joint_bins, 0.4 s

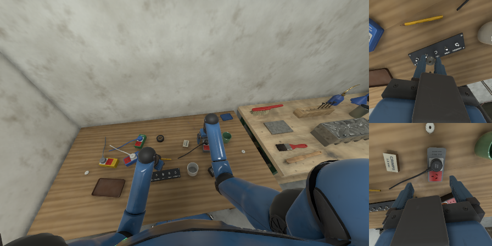R joints 1 19 95 0 -112 -1, 545 -225 112, 4 0 -100, 0 -100 0, 94. L joints -19 -3 123 0 -112 -13, 404 101 115, 14 -4 -99, -53 -85 -4, 25. Torso joints 758. Base. Camera 106 -14 831, 65 -9 -75, -15 -99 0

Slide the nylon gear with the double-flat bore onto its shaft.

129 127 129 129 128 127 255 130 129 112 128 129 126 0 128 128 128 128
